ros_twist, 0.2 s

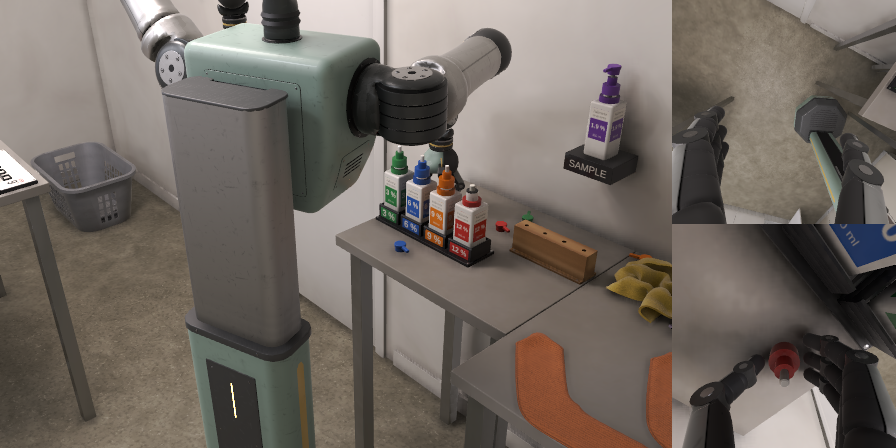R 611 -54 873, 0 0 -100, -51 86 0, 44, tips 0 -31 145, 23 30 147, 0 30 146, -23 30 146. L 443 428 1157, 0 0 -100, 0 -100 0, 126, tips 0 76 145, 23 -74 147, 0 -74 147, -23 -74 147. Base. Camera -917 -717 1720, 74 47 -48, 53 -85 -3

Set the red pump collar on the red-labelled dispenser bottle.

right_twist: {linear: {x: -0.004, y: -0.001, z: -0.020}, angular: {x: 0.00, y: 0.00, z: 0.00}}
right_gripper: {position: 0.031}
right_thumb: {thumb_x: 0.000, thumb_y: 0.000, thumb_z: 0.000}
right_index: {index_x: 0.000, index_y: 0.000, index_z: 0.000}
right_middle: {middle_x: 0.000, middle_y: -0.015, middle_z: 0.000}
right_ring: {ring_x: 0.000, ring_y: -0.015, ring_z: 0.000}
left_twist: {linear: {x: 0.000, y: 0.000, z: 0.000}, angular: {x: 0.00, y: 0.00, z: 0.00}}
left_gripper: {position: 0.126}
left_thumb: {thumb_x: 0.000, thumb_y: 0.000, thumb_z: 0.000}
left_index: {index_x: 0.000, index_y: 0.000, index_z: 0.000}
left_middle: {middle_x: 0.000, middle_y: 0.000, middle_z: 0.000}
left_ring: {ring_x: 0.000, ring_y: 0.000, ring_z: 0.000}
cmd_vel: {linear: {x: 0.000, y: 0.000}, angular: {z: 0.00}}
